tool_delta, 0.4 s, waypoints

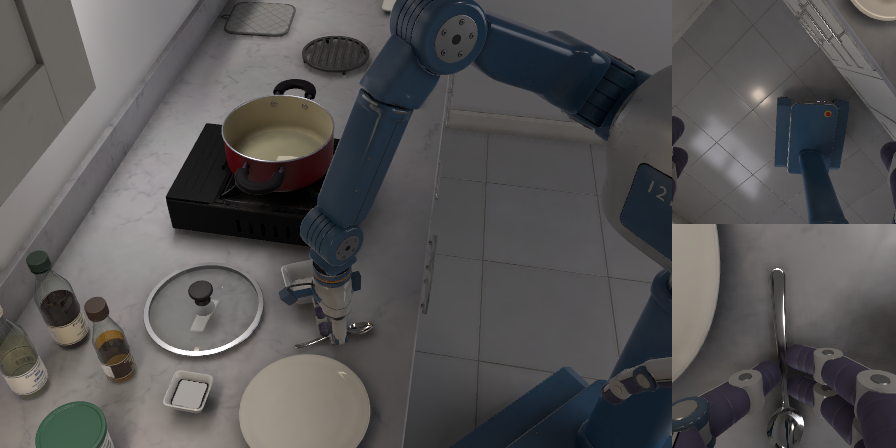R -6 919 678, 0 100 0, -30 0 95, 3, tips 0 -11 145, 12 9 147, -12 9 147. L 277 491 241, 0 100 0, -56 0 83, 126, tips 0 75 145, 12 -74 147, -12 -74 147. Camera 935, 0 70 71, 100 0 0

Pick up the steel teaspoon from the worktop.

R484502501500499469497t500503499i500497500m500498499 L500500500500500500500
